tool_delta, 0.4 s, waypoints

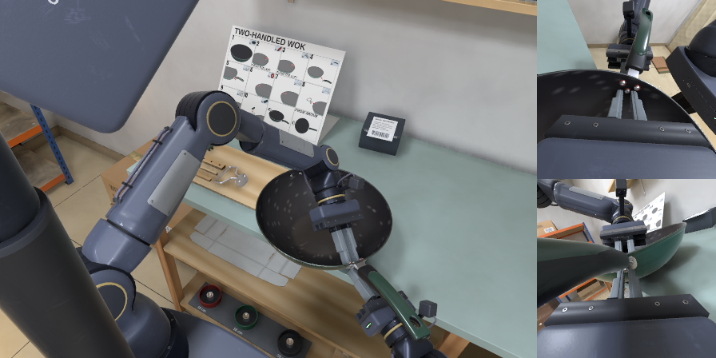R 191 691 461, -44 -7 89, 85 29 44, 7. L 179 678 494, 26 54 -80, -85 -25 -45, 13. Base. Camera 746, 0 67 74, 100 0 0

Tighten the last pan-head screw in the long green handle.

R500500500500500500497 L500500499497500488496 B500500500
